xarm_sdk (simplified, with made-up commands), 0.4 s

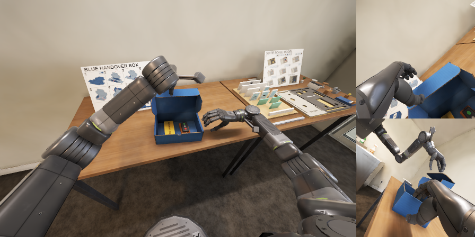R 486 -289 874, 9 73 -68, 9 67 73, 50, tips 15 8 125, 21 73 125, 4 73 123, -13 86 122, -28 88 109. L 582 -115 1074, 44 -12 -89, -86 23 -46, 59, tips 15 -12 124, 21 -87 126, 4 -86 125, -12 -86 122, -27 -88 110. Base. Head -14 39. Camera 122 -25 1330, 70 -18 -69, -24 -97 2
right.set_servo_cartesian([486.0, -288.9, 873.8, 132.8, -0.1, 172.6])
right.set_gripper_position(439)
right.move_thumb(15.2, 8.3, 124.6)
right.move_index(21.1, 73.1, 125.3)
right.move_middle(4.4, 72.7, 123.4)
right.move_ring(-12.6, 86.0, 121.5)
right.move_little(-27.7, 88.0, 109.3)
left.set_servo_cartesian([582.1, -114.6, 1074.3, -152.8, 0.1, -104.8])
left.set_gripper_position(527)
left.move_thumb(15.0, -11.9, 124.4)
left.move_index(20.9, -87.1, 125.6)
left.move_middle(3.9, -85.7, 125.3)
left.move_ring(-12.5, -86.3, 121.9)
left.move_little(-27.2, -88.2, 109.5)
base.move(0.0, 0.0, 0.0)
head.move(-13.9, 38.8)

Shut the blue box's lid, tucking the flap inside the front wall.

right.set_servo_cartesian([539.3, -313.6, 906.9, 131.7, 0.5, 149.7])
right.set_gripper_position(542)
right.move_thumb(14.9, 8.3, 124.6)
right.move_index(21.1, 84.0, 125.1)
right.move_middle(4.3, 83.9, 125.2)
right.move_ring(-12.6, 86.6, 121.5)
right.move_little(-27.0, 88.1, 109.2)
left.set_servo_cartesian([640.9, -44.3, 1101.1, -136.8, -1.6, -119.3])
left.set_gripper_position(544)
left.move_thumb(15.1, -8.5, 124.4)
left.move_index(20.9, -84.8, 125.6)
left.move_middle(3.9, -85.3, 125.3)
left.move_ring(-12.5, -86.7, 121.9)
left.move_little(-28.2, -90.2, 108.5)
